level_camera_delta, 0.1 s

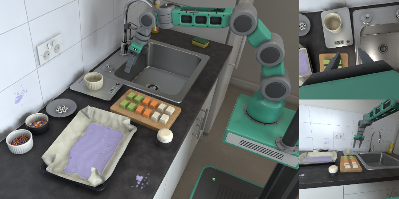R -33 726 1174, -27 96 8, 28 0 96, 66. Camera 867, 5 62 79, 100 -8 0

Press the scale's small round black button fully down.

R510489497500500499535
